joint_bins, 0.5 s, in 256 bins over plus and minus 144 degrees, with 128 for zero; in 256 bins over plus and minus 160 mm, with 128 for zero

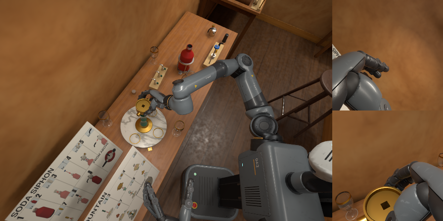R joints 63 91 -49 115 -125 77 -54, 604 -293 268, 58 25 -77, 39 -92 -1, 64, tips 17 4 124, 27 84 125, 6 85 124, -14 43 57. L joints 31 49 7 130 -114 49 -76, 477 54 496, 20 -98 7, -98 -20 -2, 96, tips 17 13 122, 29 -106 123, 6 -107 125, -18 -107 121. Torso joints 606. Base. Camera 537 85 1012, -5 -44 -90, -99 -10 10

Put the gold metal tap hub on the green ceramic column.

127 128 128 128 127 127 129 130 128 128 128 128 128 128 128 128 128 128 128 128 128 128 128 128 128 128 128 255 128 128 128 128 128 128 128 128 128 128 128 128 128 128 128 128
